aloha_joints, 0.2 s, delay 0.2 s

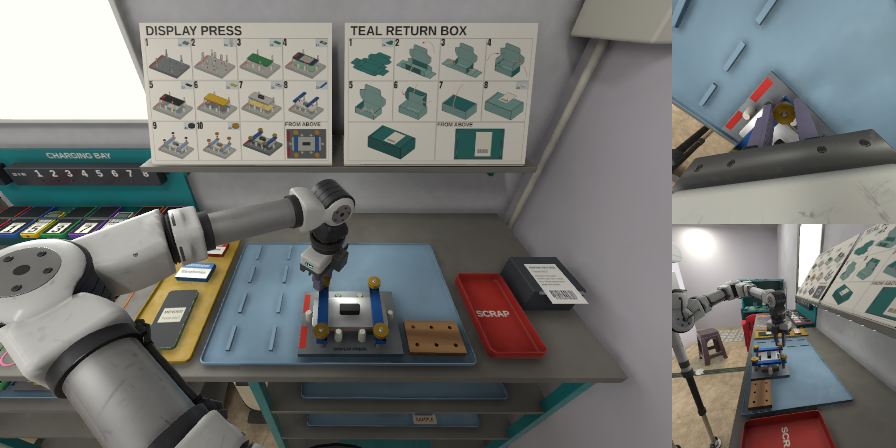R joints -63 106 89 122 82 86 -115, 664 31 81, 7 10 -99, 84 -55 0, 28. Torso joints 638. Base. Head 0 38. Camera 256 0 562, 79 0 -62, 0 -100 0
[-1.102, 1.846, 1.546, 2.121, 1.436, 1.497, -2.009, 0.25, 0.638, 0.000, 0.000, 0.000, 0.001, 0.665]

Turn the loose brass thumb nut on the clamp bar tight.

[-1.104, 1.861, 1.563, 2.068, 1.331, 1.476, -2.637, 0.16, 0.639, 0.000, 0.000, 0.000, 0.002, 0.664]
